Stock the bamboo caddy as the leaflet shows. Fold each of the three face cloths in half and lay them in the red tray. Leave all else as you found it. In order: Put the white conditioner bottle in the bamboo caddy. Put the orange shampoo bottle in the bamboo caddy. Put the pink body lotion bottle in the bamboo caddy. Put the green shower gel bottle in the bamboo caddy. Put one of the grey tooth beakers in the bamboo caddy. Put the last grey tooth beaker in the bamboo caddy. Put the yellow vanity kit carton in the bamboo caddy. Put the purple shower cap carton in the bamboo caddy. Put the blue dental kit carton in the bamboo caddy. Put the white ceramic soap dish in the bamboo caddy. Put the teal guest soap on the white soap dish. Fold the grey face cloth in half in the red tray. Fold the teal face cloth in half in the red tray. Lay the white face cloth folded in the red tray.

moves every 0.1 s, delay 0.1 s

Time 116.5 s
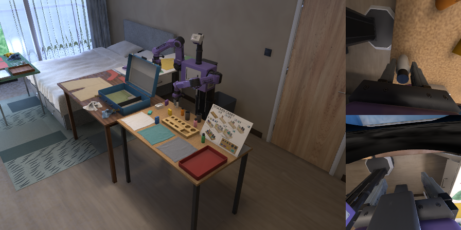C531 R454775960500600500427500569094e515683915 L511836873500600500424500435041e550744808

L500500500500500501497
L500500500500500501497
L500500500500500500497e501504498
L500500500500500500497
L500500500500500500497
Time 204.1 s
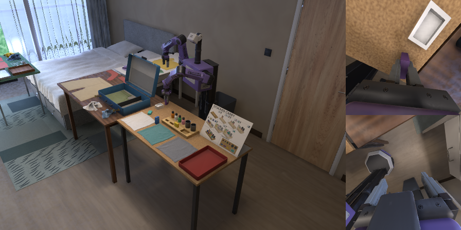C531 R479775998500600500455500589094e520683935 L484834887500600500412500547020e519726832

L506464468500488500500e522473471
L508469456500484500500e526474465
L509473449500482500500e530475464
L510477445500480500500e532478464
L510478444500480500500
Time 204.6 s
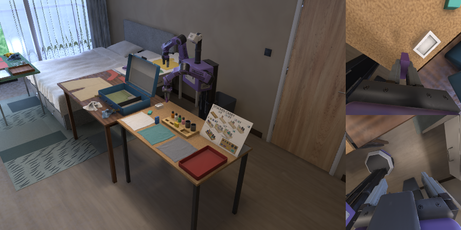C531 R479775998500600500455500589094e520683935 L486820874499600500405499532020e527715821

L510479444500480499500
L510479444500479499500
L511481444500479499500
L510482443500479500500e539490472
L510485442499480500500e538494473
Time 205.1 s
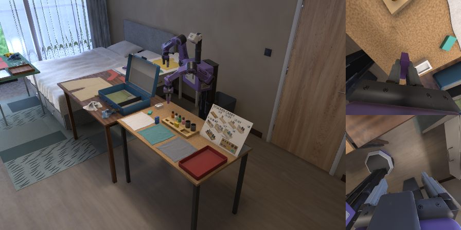C531 R479775998500600500455500589094e520683935 L490812852499600501400499504020e542708807

L510488441499480499500
L509492440499481499500
L508495439500481499500
L508498439500482500500
L507499439500482500500
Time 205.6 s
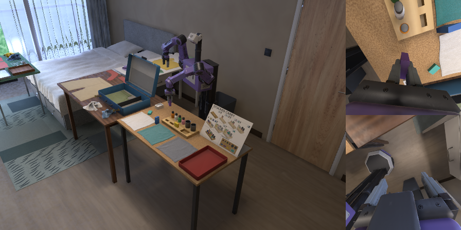C531 R479775998500600500455500589094e520683935 L494807828500600500403500477020e557706797

L508500440499482500500e526508483
L508500440499482499500
L508500440499482500500
L508501440499482500500
L507505441500483500500
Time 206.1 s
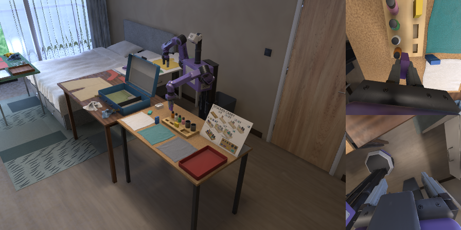C531 R479775997500600500455500589094e520683935 L497806804500600500412500453020e568709790

L507511444500484500500e510513488
L505526457500488499500e500517488
L504540473499492499500e490520490
L501547487
L500545495499498500500
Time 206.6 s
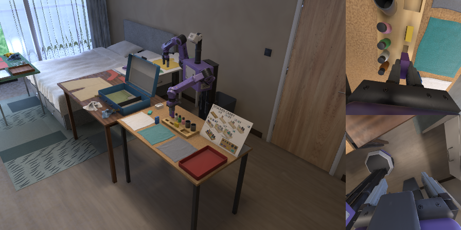C531 R479775997500600500455500589094e520683935 L499813784500600501423501436020e571715785

L500537499
L500528500
L501517501
hold
hold
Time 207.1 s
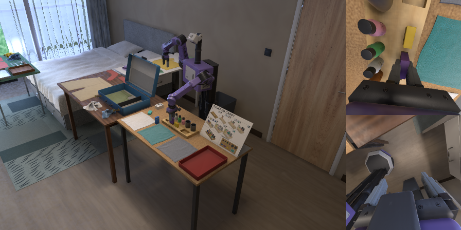C531 R479775997500600500455500589094e520683935 L499828782500600500424500435020e565721784

hold
L500500500
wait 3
L499501500
L499503500
L499505500
L500506500
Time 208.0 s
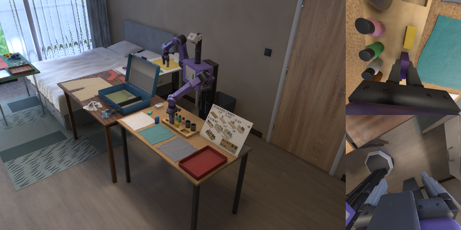C531 R479775998500600500455500589094e520683935 L499829782500600500424500435020e564721783

L500507500
L500507500
L500507500
L500507500
L500507500
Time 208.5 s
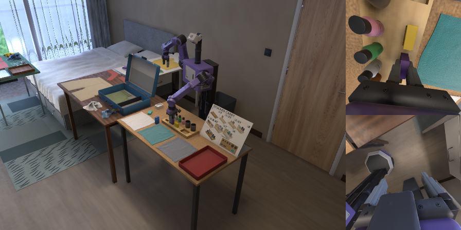C531 R479775997500600500455500589094e520683935 L499832782500600500424500435020e563722783

L500508500
L500507500
L500507500
L500507500
L500506500
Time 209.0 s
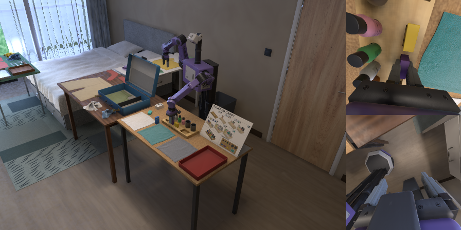C531 R479775997500600500455500589094e520683935 L499835782500600500424500435020e561724783

L500504500
L500500500
hold
hold
hold
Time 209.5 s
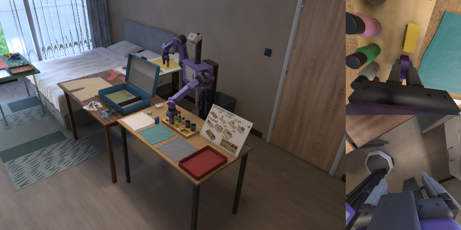C531 R479775998500600500455500589094e520683935 L499835782500600500424500435020e561724783

hold
hold
L500500500500500500526
hold
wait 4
L500494500
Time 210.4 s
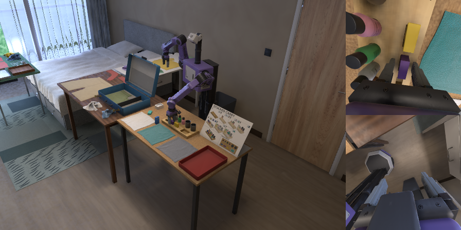C531 R479775998500600500455500589094e520683935 L499835782500600500424500435046e561724783

L500486500
L500475500
L500466501
L497459502500496500500
L494457503500491500500
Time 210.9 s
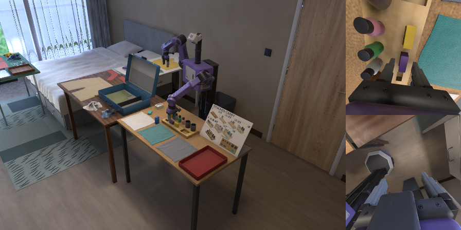C531 R479775997500600500455500589094e520683935 L499827782500600500424500435046e564721784

L489466504500485500500
L485478505500480500500e492488510
L482489505500477500500
L481496506500476500500
L481499506501476500500
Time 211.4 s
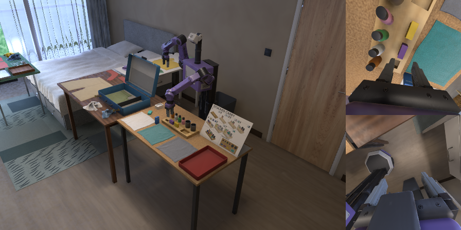C531 R479775998500600500455500589094e520683935 L494816784500600500442500419046e564714788

L481500506501475500500
L481500506500475500500
L481499506500475500503
L481499506500476500500
L481500506500476500500
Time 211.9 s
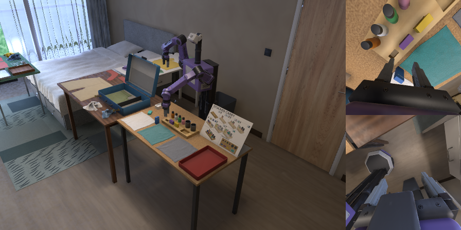C531 R479775998500600500455500589094e520683935 L486816786500600500474500404049e555712793

L481500506500475500500
L481500506500475501500e483502511
L482500506500475501500
L482500506500476501500
L482500506500476500500
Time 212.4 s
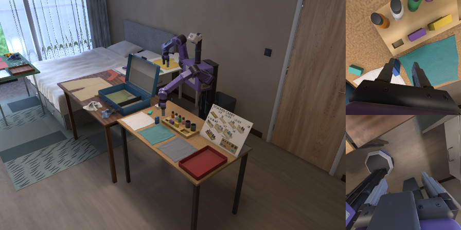C531 R479775998500600500455500589094e520683935 L478816789500600500508500400049e547713798

L481499506500476500500
L481500506500475500500
L481500506500475500500
L481501506500475500500
L481504506500476500500
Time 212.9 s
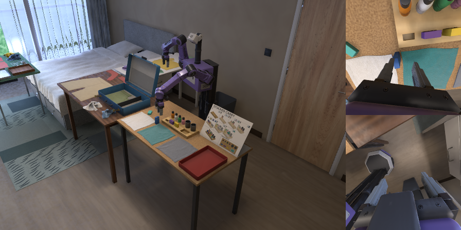C531 R479775998500600500455500589094e520683935 L471816791500600500542500409049e539714804

L482512506500477501500
L484522506500479501500
L489531504500485501500
L494536502
L497533501500497500500
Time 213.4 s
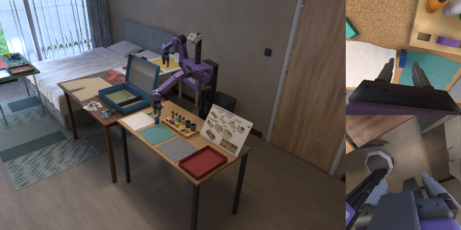C531 R479775998500600500455500589094e520683935 L464823793500600500566500425049e532719809

L499527500
L500517500
hold
hold
hold
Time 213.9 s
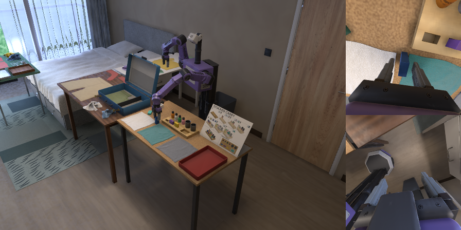C531 R479775997500600500455500589094e520683935 L464832794500600500567500426049e528725809

hold
L500499500500500500497
L500499500500500500496
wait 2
L500500500500500500497
hold
L500500500500500500497
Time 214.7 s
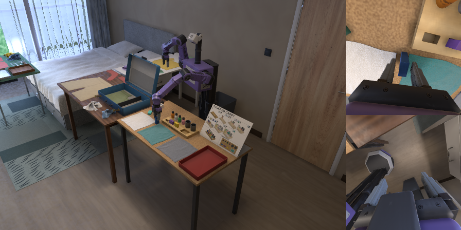C531 R479775998500600500455500589094e520683935 L464832794500600500567500426042e528725809

hold
L501500500500500500497
hold
L500500500500500500497
hold
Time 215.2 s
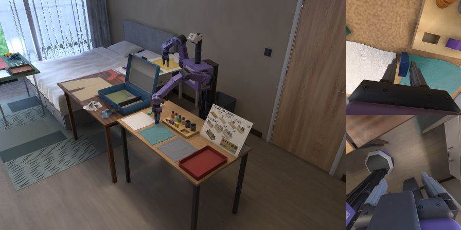C531 R479775998500600500455500589094e520683935 L464832794500600500567500426036e528725809

L500500500500500500497
hold
L500500500500500500497
hold
L500500500500500500497
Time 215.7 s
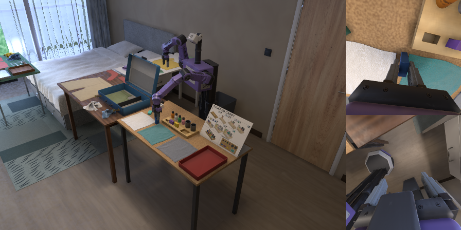C531 R479775998500600500455500589094e520683935 L464832794500600500567500426027e528725809

hold
L500500500500500500497
hold
L500500500500500500497
hold
hold
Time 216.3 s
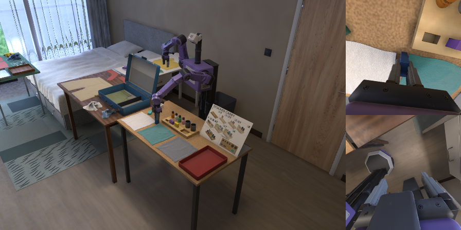C531 R479775998500600500455500589094e520683935 L464832794500600500567500426019e528726809

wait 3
L500493500
L501486500
L500475500e510485497
L502468500500502500500e512481497
L504467500500508500500
L508471500500515500500
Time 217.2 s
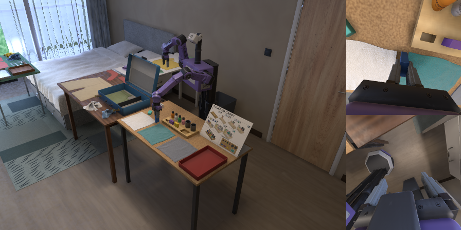C531 R479775998500600500455500589094e520683935 L464826794500600500567500426019e530722809

L511480501500521500500
L512487501500523500500
L513493501500524500500
L512496501500524500500
L513498501500524500500
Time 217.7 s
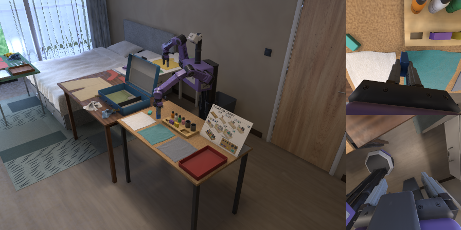C531 R479775998500600500455500589094e520683935 L468818794499600500545500411019e536715806

L513499501500524499500
L513499501500524499500
L513499502501524499500
L513499502501524500500
L513499501500524500500
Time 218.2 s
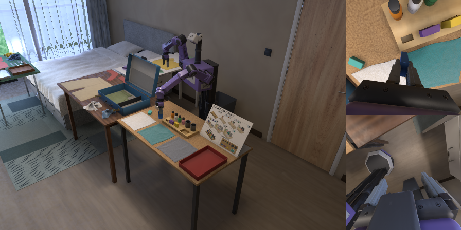C531 R479775998500600500455500589094e520683935 L473817794500600500513500401019e541713803

L512499501500524500500
L512499501500524500500e514501488
L512500501500525500500e514502487
L513500501500525500500e514502488
L513500501500524500500e514501489
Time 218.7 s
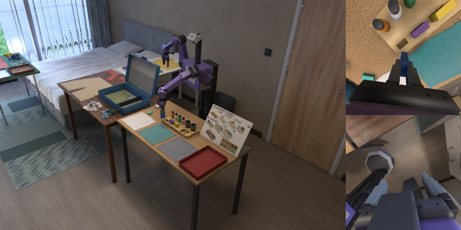C531 R479775998500600500455500589094e520683935 L478817795500600500478500402019e547713798

L513499501500524500500
L513499502500524500500
L512499501500524500500
L512500502500524500500
L512502501500523500500
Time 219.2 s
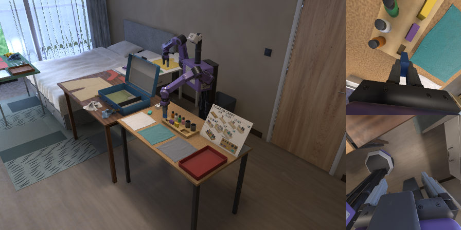C531 R479775998500600500455500589094e520683935 L483817795500600500447500415019e552713794

L511507501500521500500
L510512501500517500500
L506517501500511500500
L503518501
L501514500
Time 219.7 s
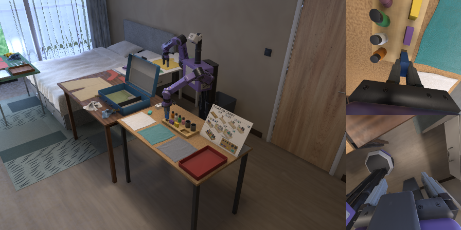C531 R479775997500600500455500589094e520683935 L487820796500600500426500433019e555715791

hold
hold
hold
hold
hold
hold
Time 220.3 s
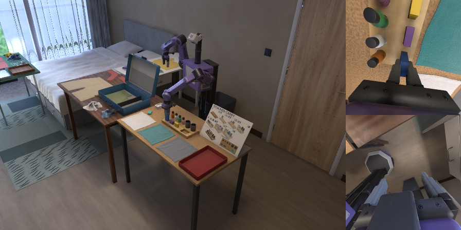C531 R479775997500600500455500589094e520683935 L488823796500600500425500434019e554717790

hold
L500501500499501499500
L500503500
L500505501
L499506500
L500507500e499506497
L500507500
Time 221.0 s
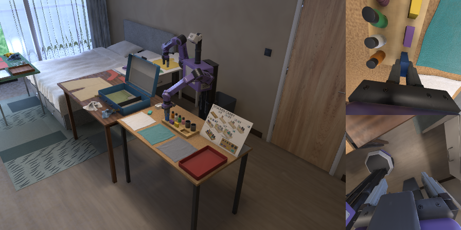C531 R479775998500600500455500589094e520683935 L488824796501600500424500435019e553717791

L500508500
L500508500
L500507500
L500507500
L500507500
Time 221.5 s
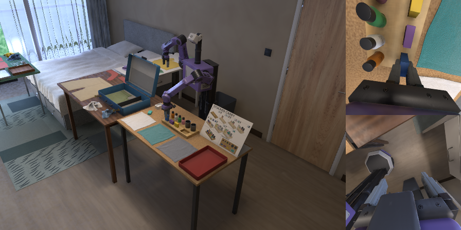C531 R479775997500600500455500589094e520683935 L488828796501600500424500435019e552720790

L500508500
L500507500
L500506500
hold
L500500500
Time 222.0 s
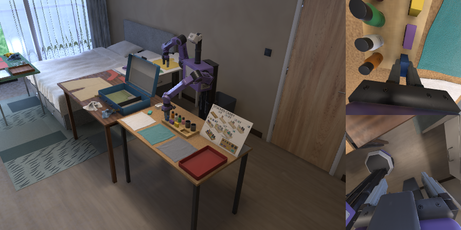C531 R479775998500600500455500589094e520683935 L487830796501600500424500435020e551721790

hold
hold
hold
hold
hold
L501500500500500500527
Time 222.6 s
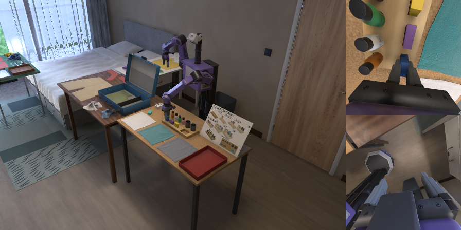C531 R479775998500600500455500589094e520683935 L487830796501600500424500435019e551721790

hold
hold
hold
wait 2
L500493500
L500485500
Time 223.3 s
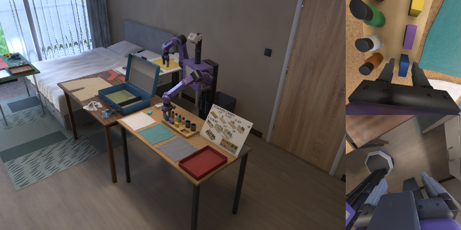C531 R479775998500600500455500589094e520683935 L488830796501600500424500435046e551721790

L500474500
L500467502500499500500
L497463509500495500500
L494465519500489500504
L491476529500483500500
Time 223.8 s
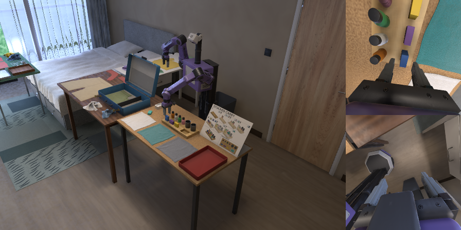C531 R479775997500600500455500589094e520683935 L487819797500600500426500433046e555715791

L489489536500479500503e485485521
L489499539501476500500
L488503540501475500503
L488504540501475500500
L487504541500476500503
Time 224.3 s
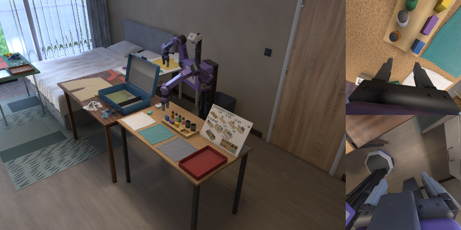C531 R479775997500600500455500589094e520683935 L483815811500600500450500414056e549709800

L487504541500476500500
L488504541500476500503
L488504541501475501500
L488503541501475501503
L488503541500475500500e482499532
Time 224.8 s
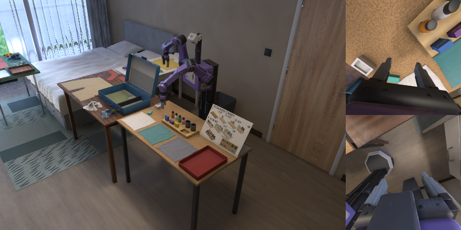C531 R479775998500600500455500589094e520683935 L478817828500600500482500402065e539706813

L488503541500475500500e483500532
L488504541500476500500e483502533
L488504541501476500505
L487504541501476500500
L488504541500475500503
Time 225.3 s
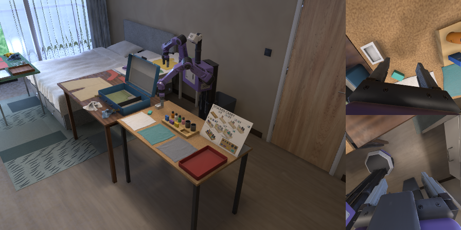C531 R479775998500600500455500589094e520683935 L473818845500600500517500401070e532706827

L488504541500475501500
L488504541500475501503e489507531
L488504541500476501500e489511523
L488507539500476500500e488515516
L489518535501479500500e484522511
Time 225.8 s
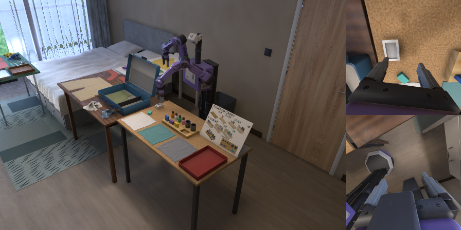C531 R479775998500600500455500589094e520683935 L468820861500600500550500413076e527708841

L491530528501482500500e481529506
L494539519e481533498
L497540510500494501500e483534491
L499535504e487529487
L500527501e490524487
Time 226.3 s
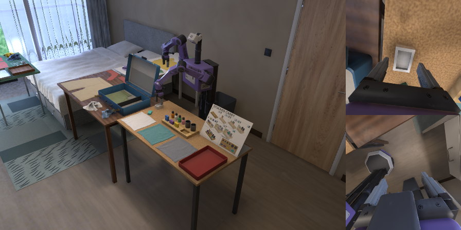C531 R479775998500600500455500589094e520683935 L465833871500600500566500425076e520719843

L500517499
hold
hold
hold
L501500500
hold
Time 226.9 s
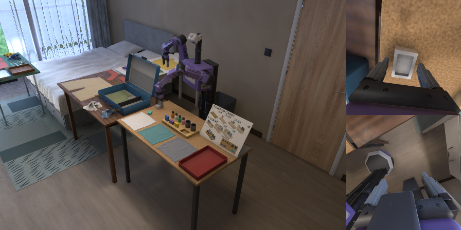C531 R479775998500600500455500589094e520683935 L465838871499600500566501425076e518726839

L500500500500500500495
L500501500
L500501500500500500495e499504495
Le499504495
L500500500500500500495
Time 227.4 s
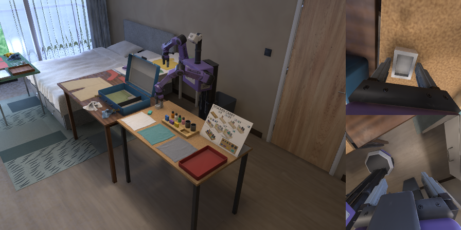C531 R479775998500600500455500589094e520683935 L465839871499600500566500425066e517726839

hold
L500500500500500500495
hold
L500500500500500500495
hold
